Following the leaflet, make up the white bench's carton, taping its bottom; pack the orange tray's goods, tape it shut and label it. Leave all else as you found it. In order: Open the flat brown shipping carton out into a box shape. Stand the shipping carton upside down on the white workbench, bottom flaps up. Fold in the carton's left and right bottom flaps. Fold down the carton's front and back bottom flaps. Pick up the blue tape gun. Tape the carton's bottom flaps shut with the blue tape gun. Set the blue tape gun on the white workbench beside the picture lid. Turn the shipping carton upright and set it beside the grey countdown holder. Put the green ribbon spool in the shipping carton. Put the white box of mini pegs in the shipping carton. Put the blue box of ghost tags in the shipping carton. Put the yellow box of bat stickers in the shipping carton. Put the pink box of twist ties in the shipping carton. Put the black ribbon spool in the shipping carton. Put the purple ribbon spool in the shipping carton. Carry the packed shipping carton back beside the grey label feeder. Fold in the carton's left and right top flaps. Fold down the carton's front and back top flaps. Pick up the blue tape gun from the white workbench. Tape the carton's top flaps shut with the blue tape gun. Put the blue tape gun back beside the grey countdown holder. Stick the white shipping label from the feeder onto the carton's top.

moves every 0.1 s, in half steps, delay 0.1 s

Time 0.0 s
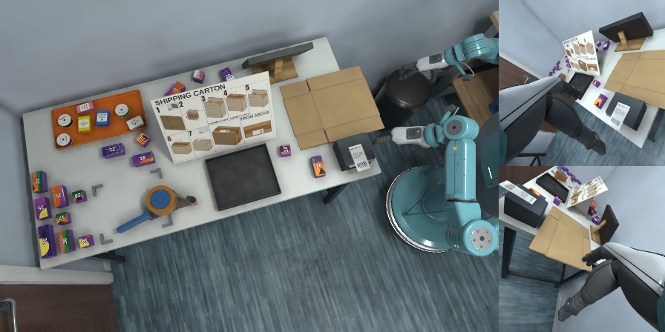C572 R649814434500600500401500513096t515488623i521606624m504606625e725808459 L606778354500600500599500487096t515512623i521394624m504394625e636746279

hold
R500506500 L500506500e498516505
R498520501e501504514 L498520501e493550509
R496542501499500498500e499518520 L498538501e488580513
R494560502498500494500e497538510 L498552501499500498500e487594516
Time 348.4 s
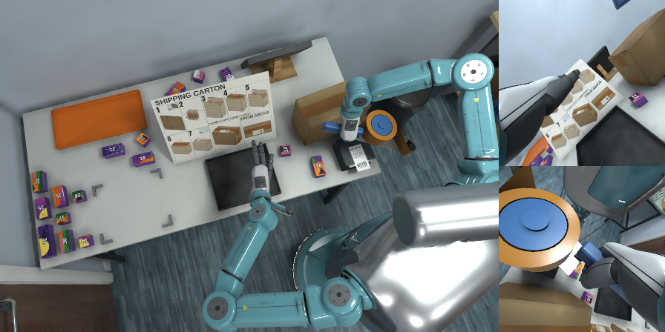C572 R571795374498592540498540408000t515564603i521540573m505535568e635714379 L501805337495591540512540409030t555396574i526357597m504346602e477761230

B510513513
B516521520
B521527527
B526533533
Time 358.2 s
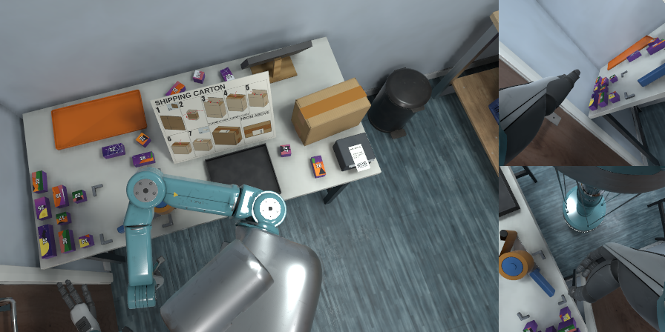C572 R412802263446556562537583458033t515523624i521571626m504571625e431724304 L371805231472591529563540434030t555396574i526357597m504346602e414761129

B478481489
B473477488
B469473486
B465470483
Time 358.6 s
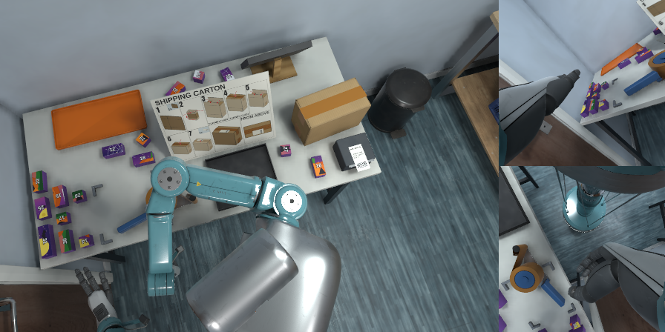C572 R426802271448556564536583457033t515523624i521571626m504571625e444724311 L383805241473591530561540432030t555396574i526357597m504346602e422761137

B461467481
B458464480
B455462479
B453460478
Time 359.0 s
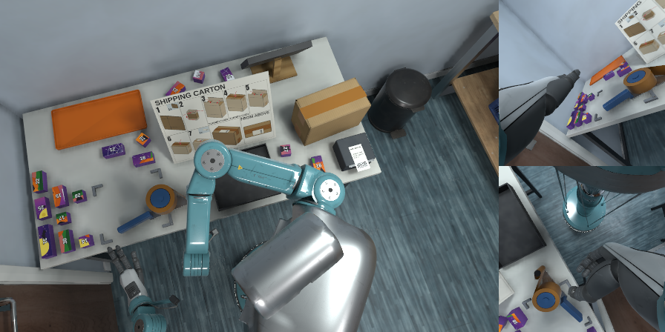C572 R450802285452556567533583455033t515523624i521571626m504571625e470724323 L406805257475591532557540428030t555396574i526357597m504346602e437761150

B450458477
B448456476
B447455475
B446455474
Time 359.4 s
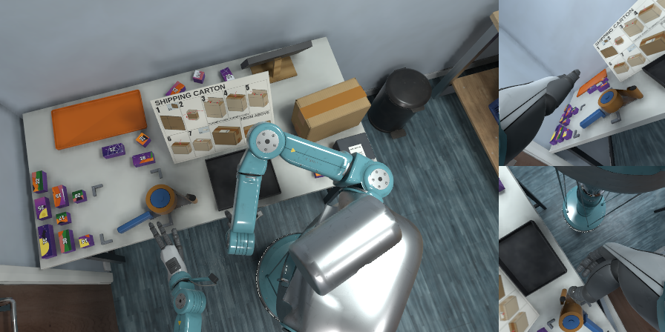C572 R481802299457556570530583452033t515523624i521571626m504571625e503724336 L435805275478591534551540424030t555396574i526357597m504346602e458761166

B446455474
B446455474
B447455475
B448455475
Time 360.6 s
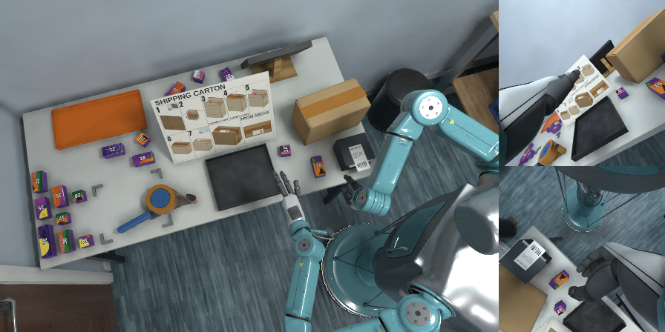C572 R576802328472556578519583447033t515523624i521571626m504571625e606724359 L526805314485591537534540415030t555396574i526357597m504346602e526761203

B476479489
B481483491
B485487493
B490492495
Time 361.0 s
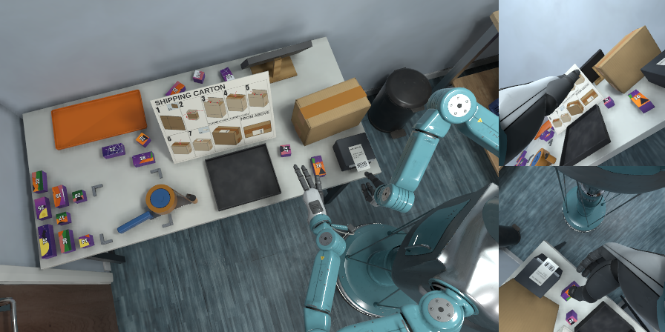C572 R591802331475556579517583446033t515523624i521571626m504571625e624724361 L541805319486591538531540414030t555396574i526357597m504346602e539761208

B495496498
hold
hold
hold
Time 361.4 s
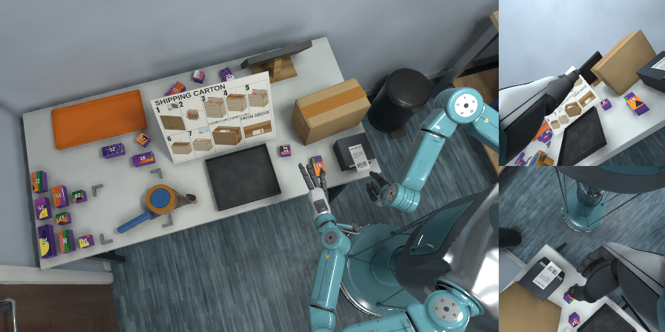C572 R594802331476556579517583446033t515523624i521571626m504571625e629724361 L543805319487591538531540414030t555396574i526357597m504346602e542761209

hold
R504506501
R512532508e503534518
R522562516e504560527
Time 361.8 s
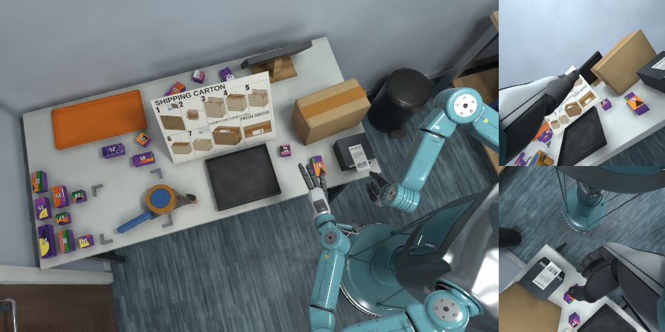C572 R594803331476556579517583446033t515523624i521571626m504571625e629725361 L543805319487591538531540414030t555396574i526357597m504346602e542761209

R528578522e508566528
R530578523e512574527
R527574520e518584529
R521570520e523590527
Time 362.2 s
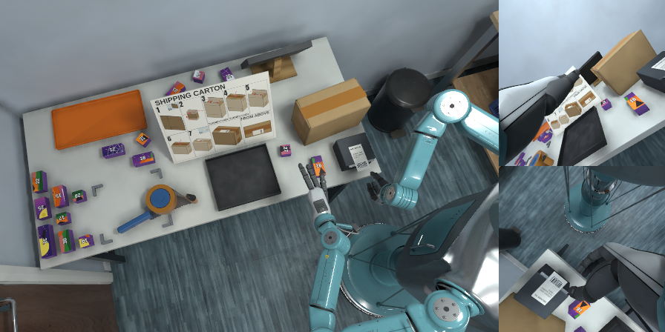C572 R600819336476556579517583446033t515523624i521571626m504571625e630738367 L543805319487591538531540414030t555396574i526357597m504346602e542761209

R509556518e525578521
R502542513e522560511
R499524508e511532504
hold
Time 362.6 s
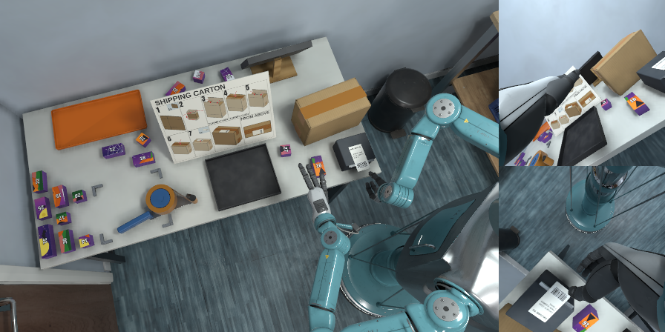C572 R602830339476556579517583446033t515523624i521571626m504571625e635755371 L543805319487591538531540414030t555396574i526357597m504346602e542761209

hold
hold
R495510515t500503500i500497500m500497500
R489518532t500504499i500497499m500498499
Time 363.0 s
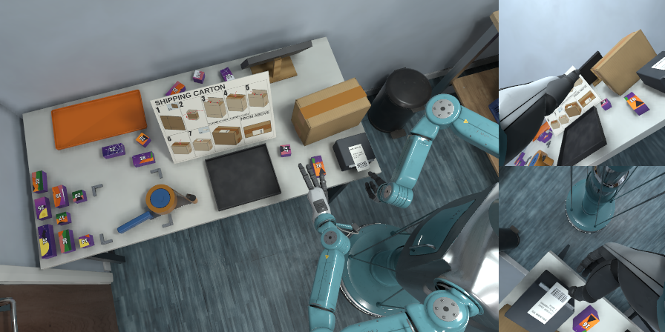C572 R602830339476556579517583446033t515523624i521571626m504571625e635756372 L543805319487591538531540414030t555396574i526357597m504346602e542761209

R488520542t501517496i500489497m500494498
R486514542t500503500i500497500m500497500
R489508534t501511497i500492498m500496499
R492502525t499494502i500503502m500501501
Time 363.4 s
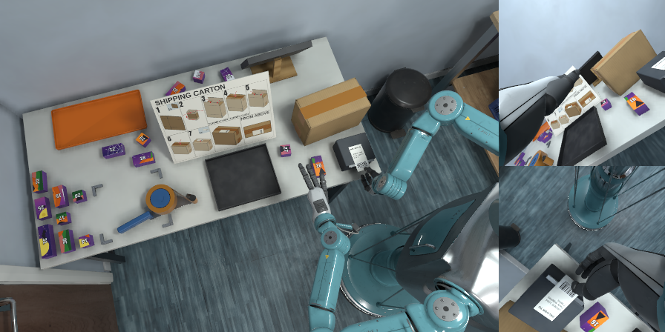C572 R599834348476556579517583446017t516533623i521564624m504566624e639757375 L543805319487591538531540414030t555396574i526357597m504346602e542761209

R497500514t500505499i500497499m500498499
Rt501514495i499491497m500494498
R500500500t500496501i500502501m500500501
hold
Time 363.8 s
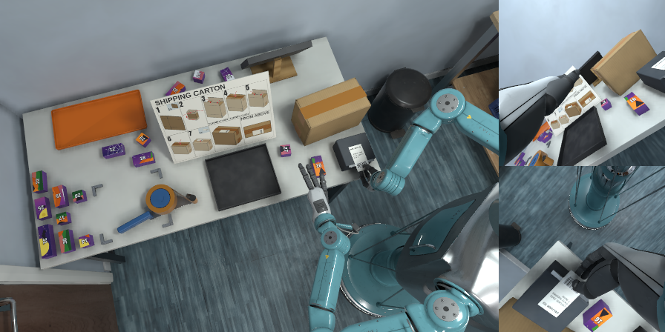C572 R598834350476556579517583446010t516537622i521560624m504564624e640756376 L543805319487591538531540414030t555396574i526357597m504346602e542761209

Rt499487504
hold
Rt500504501i500494500m500495500
Rt500506500
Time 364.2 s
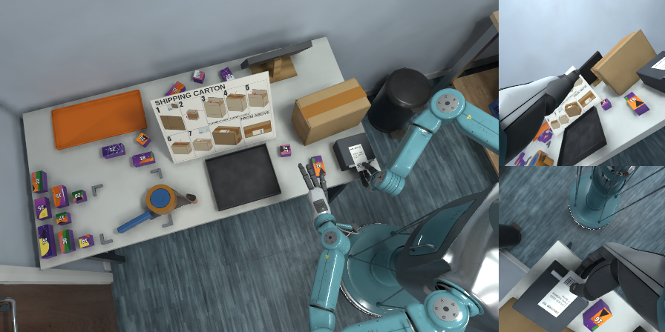C572 R598834350476556579517583446022t515528624i521565626m504566625e640756376 L543805319487591538531540414030t555396574i526357597m504346602e542761209

Rt500506500i500493500m500495500
Rt500506500i500494500m500495500
Rt500505500i500494500m500495500
Rt500505500i500493500m500495500
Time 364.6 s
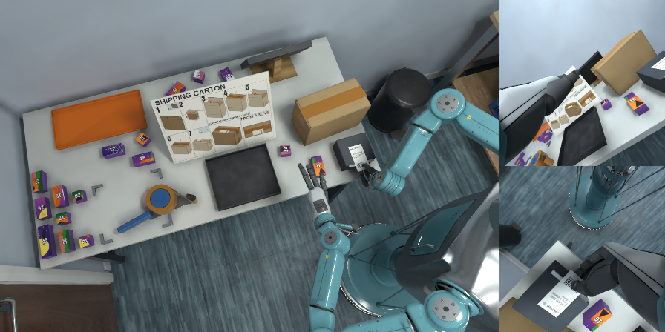C572 R598834350476556579517583446007t515536625i521557626m504559626e640756376 L543805319487591538531540414030t555396574i526357597m504346602e542761209

Rt500505500m500494500
Rt500502500i500496499m500495500
Rt500503499i500495498m500500499
Rt500507497i499493497m500500498
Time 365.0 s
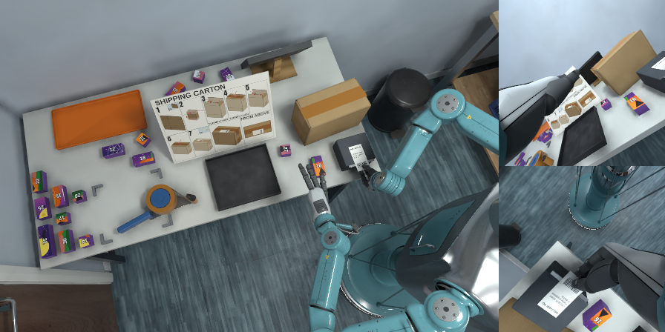C572 R598834350476556579517583446000t515538625i521553626m504553626e640756376 L543805319487591538531540414030t555396574i526357597m504346602e542761209

Rt501512496i499492497m500499498
Rt501512496i499492497
R500500500
R501498496
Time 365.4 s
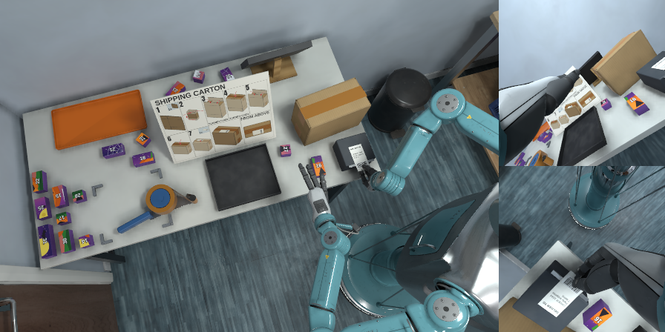C572 R598834350476556579517583447000t515539624i521552626m504553624e640756376 L543805319487591538531540414030t555396574i526357597m504346602e542761209

R503492491500500500500
R505484485
R506474477
R505462478
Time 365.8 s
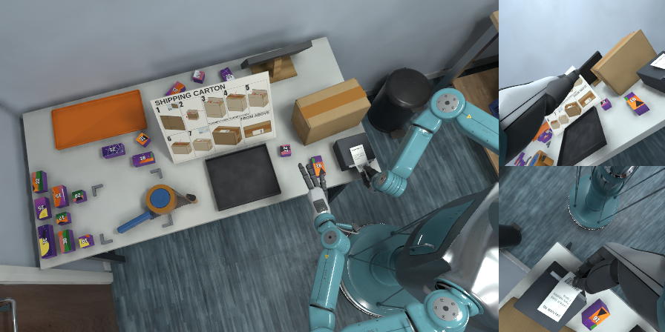C572 R599832348476556579517583447000t515540624i521551625m504553624e640756376 L543805319487591538531540414030t555396574i526357597m504346602e542761209

R507450479
R508438477e491462497
R507430473
R508426471
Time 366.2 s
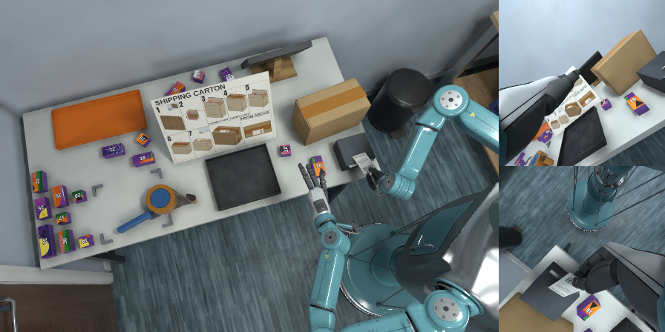C572 R601820344475556579517583447000t515540624i521551625m504553624e638750375 L543805319487591538531540414030t555396574i526357597m504346602e542761209

R508442477
R503472491
R501494498
Rm500497499
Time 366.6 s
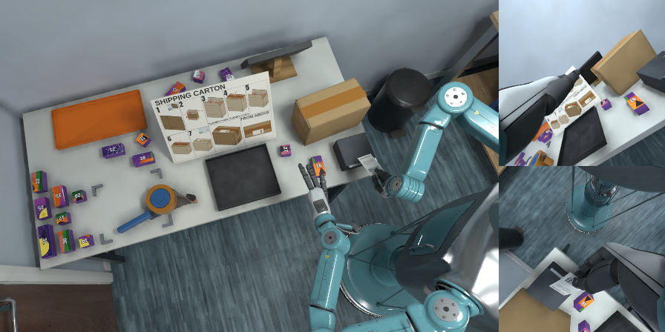C572 R602810340475556579517583446000t515540624i521551625m504553624e636744374 L543805319487591538531540414030t555396574i526357597m504346602e542761209

hold
hold
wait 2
R498502499
hold
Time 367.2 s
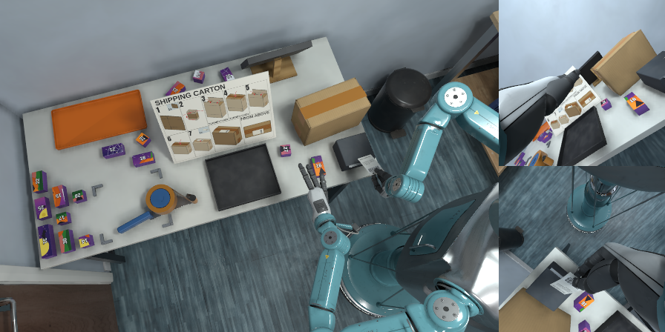C572 R602811340476556579517583447000t515540624i521551625m504553624e636744374 L543805319487591538531540414030t555396574i526357597m504346602e542761209

R500500500
hold
R500496506502498501500 L501500503
R499474535504486501500i500495498 L507498511496504501500
R499450567506472502500 L512496521493506502500
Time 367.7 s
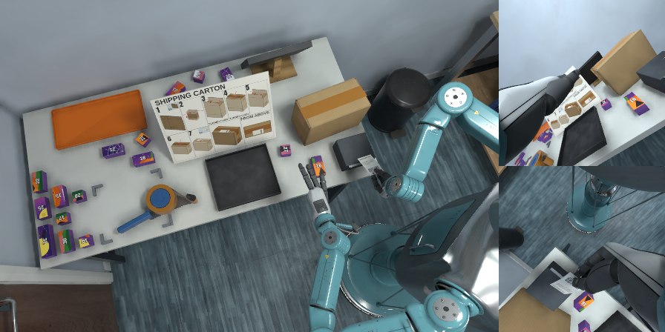C572 R602811340475556579517583447000t515540624i521551625m504553624e636744374 L543805319487591538531540414030t555396574i526357597m504346602e542761209

R498440583508464501500 L514496528493508502500
R493442584506462500500 L514496528491508501500
R486444580504462499500 L513496525491508501500
R483448577505462497500e573462535 L515496526493508502500
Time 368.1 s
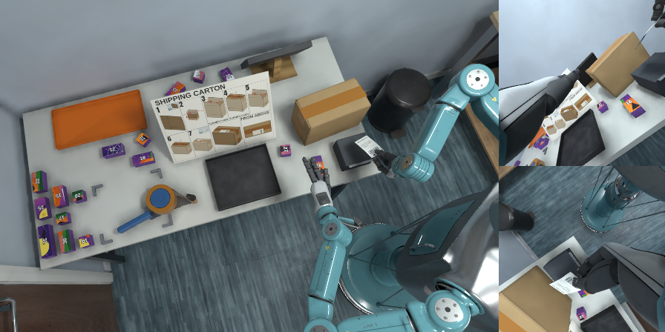C572 R600799356456552573528585456000t515540624i522551625m504553624e650735385 L546805324488593534525536410030t555396574i526357597m504346602e540760215

R480452573505462497500e567466526 L516496528493508502500
R479458571503462499500 L516494528491508501500
R478462566503462499500 L516494528491508501500
R479466563503462497500 L515494530493508502500
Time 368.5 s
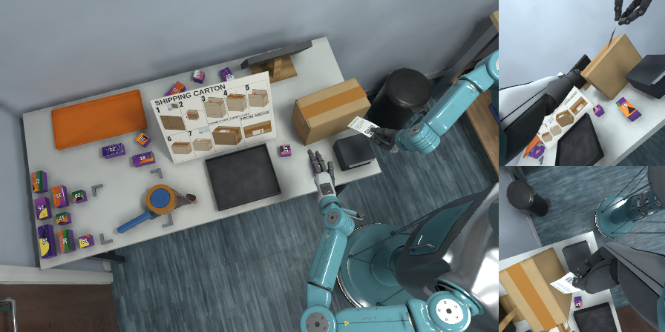C572 R595789371438551560540586468000t515540624i522551625m504553624e665728391 L549804330488595529520531407030t555396574i526357597m504346602e538758223

R476470559503462497500m501497498 L515494530493506502500
R475474555501462498500 L516494528491508501500
R477478551499462497500 L516494528491508501500
R477482549499462497500 L516496528493508502500
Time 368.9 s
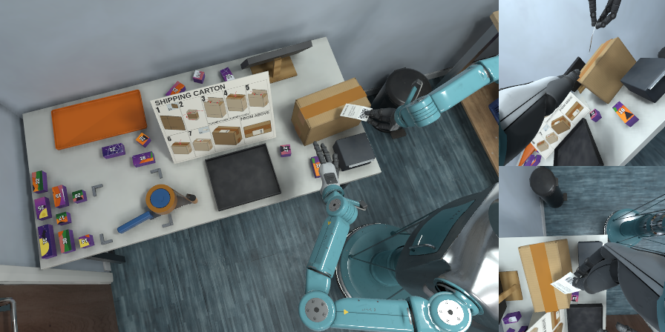C572 R590783382426552544548585479000t515540624i522551625m504553624e675728394 L552803335489596524515526405030t555396574i526357597m504346602e537756232

R477488545501462498500 L513496530493508502500e501482540
R478492541501462498500 L513496530491508501500
R477496537499462497500 L516494528493508502500
R476500534497462497500 L516496528493508502500
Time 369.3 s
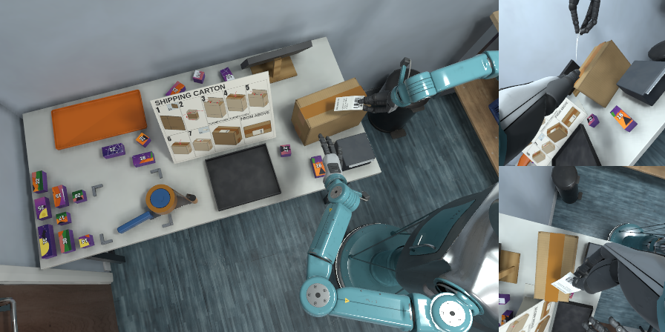C572 R584779392418554519554584494000t515540624i522551625m505553624e678729395 L556802342489598518508519402030t555396574i526357597m504346602e537753241

R477504530499462497500 L513500525491508501500
R479508527498462499500 L510504522491508501500
R478512522498462499500 L510504520493506502500
R479516520496462499500 L510504520493506502500
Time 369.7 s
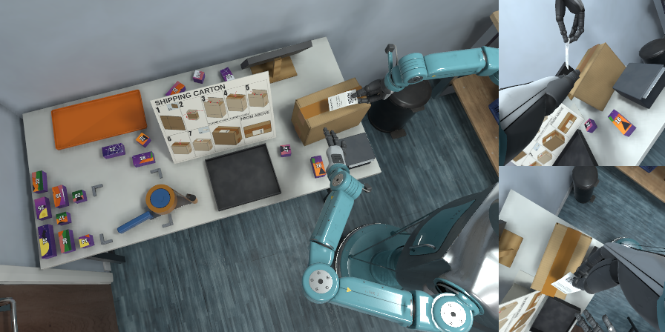C572 R579780398417555494555583508000t515540624i522551625m505553624e676732395 L559802347489599513502513401030t555396574i526357597m504346602e538751249

R479518518496462499500 L510504520493508502500
R480520515496464499500 L510504520494508500500
R487514506498478499500 L506502513
L503500505498502499500
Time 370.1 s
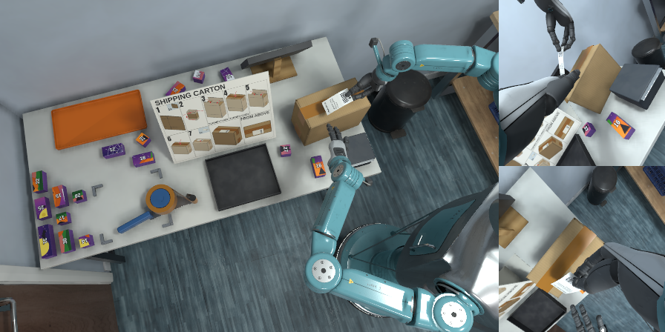C572 R575784400423556470552583520000t515540624i522551625m505553624e669736394 L561803351488599508496508400030t555396574i526357597m504346602e540750255

hold
hold
Rt502510496m500496498
hold
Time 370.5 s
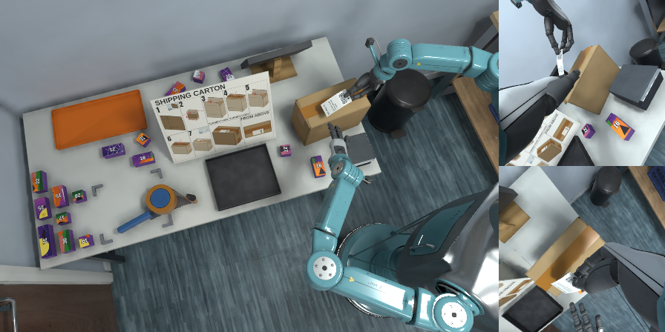C572 R575784400424556468552583521000t515540624i522551625m505553624e668737394 L561803352488599507496507400030t555396574i526357597m504346602e540750256

L498502499
hold
hold
hold
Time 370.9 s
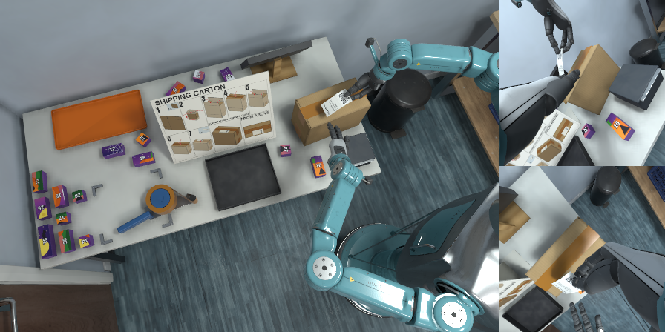C572 R575784400423556468552583521000t516540624i522551625m505552623e669737394 L561803352488599508496507400030t555396574i526357597m504346602e540750256

R499524502498504499500 L500504506
R501544504496506499500 L500506513
R503544505498504499500 L501508515
R505528504500502500500 L501508515
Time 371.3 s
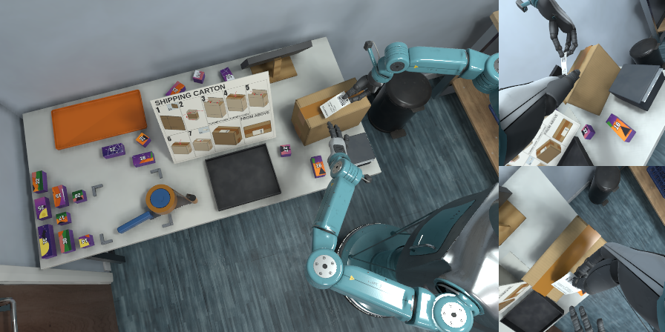C572 R575790401423556469553583519000t516540624i522551625m505552623e668739394 L561804354488599508496507400030t555396574i526357597m504346602e541750257

R511522504 L499508515
R513522504 L499508515
R513524506 L501510515
R513524506 L503510518
